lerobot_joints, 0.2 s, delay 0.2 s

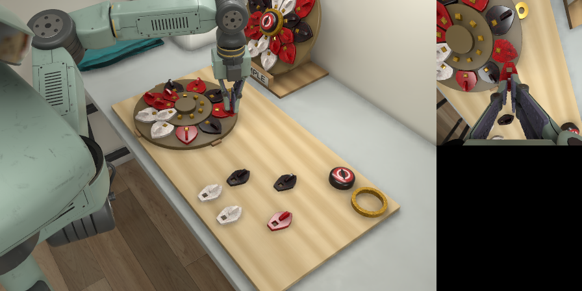R joints -66 109 83 105 71 92 -94, 695 93 107, 1 0 -100, 81 -59 1, 6. Torso joints 590. Base. Camera 95 -487 787, 49 51 -71, 71 -70 -2
{"j1.pos": -66.4, "j2.pos": 108.6, "j3.pos": 82.7, "j4.pos": 104.6, "j5.pos": 70.7, "j6.pos": 91.7, "j7.pos": -93.9, "grip.pos": 5, "t1.pos": 590.0, "forward.pos": 0.0, "left.pos": 0.0, "turn_left.pos": 0.0}

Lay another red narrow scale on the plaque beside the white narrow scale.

{"j1.pos": -84.9, "j2.pos": 104.0, "j3.pos": 77.7, "j4.pos": 115.5, "j5.pos": 72.1, "j6.pos": 95.0, "j7.pos": -65.2, "grip.pos": 3, "t1.pos": 590.0, "forward.pos": 0.0, "left.pos": 0.0, "turn_left.pos": 0.0}
